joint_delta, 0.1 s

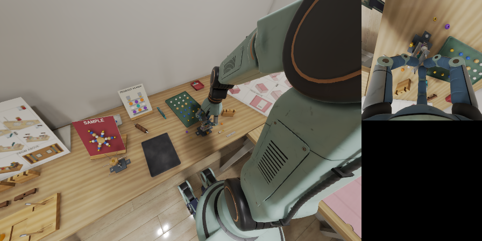R joints 22 -1 129 11 44 -31, 296 -108 93, 0 7 -100, 100 2 0, 10, tips 0 -15 133, 10 7 132, -9 7 132. Torso joints 166. Base. Head -28 55. Camera 44 176 605, 51 -27 -82, -47 -88 0

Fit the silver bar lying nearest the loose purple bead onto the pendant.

R499509505503485497497t500501499i500499499m501499499
